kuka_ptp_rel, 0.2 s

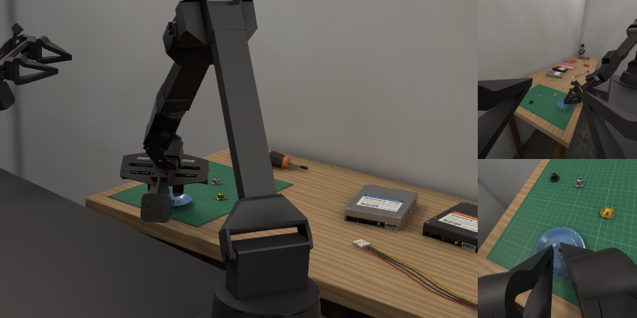R joints 66 33 99 111 -20 88, 348 14 26, 54 42 -73, 62 -78 1, 10. L joints 35 -35 163 143 37 17, 266 237 237, 55 -83 -10, -82 -53 -20, 66. Camera -571 -1003 534, 70 65 -31, 69 -72 4

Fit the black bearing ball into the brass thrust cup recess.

R: PTP_REL {A1 -0.05, A2 0.24, A3 -0.15, A4 -0.25, A5 0.08, A6 0.27}
